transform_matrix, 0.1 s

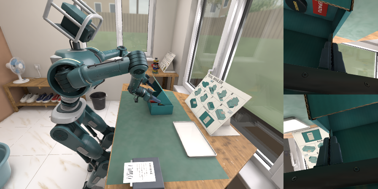R 524 -42 891, 86 -2 -50, 2 100 1, 2. L 524 178 911, 74 0 -67, -1 100 -1, 2. Base. Camera 292 -807 1329, 13 89 -44, 99 -13 3
right matrix: -0.504 0.024 0.863 0.524 0.019 1.000 -0.017 -0.042 -0.863 0.008 -0.505 0.891; gripper: 0.002
left matrix: -0.670 -0.015 0.742 0.524 -0.021 1.000 0.001 0.178 -0.742 -0.014 -0.671 0.911; gripper: 0.002
base: 0.000 0.000 0.000

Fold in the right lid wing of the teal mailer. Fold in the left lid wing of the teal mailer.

right matrix: -0.422 0.014 0.906 0.525 0.016 1.000 -0.009 -0.040 -0.906 0.011 -0.423 0.879; gripper: 0.000
left matrix: -0.604 -0.014 0.797 0.522 -0.015 1.000 0.007 0.180 -0.797 -0.008 -0.604 0.898; gripper: 0.022
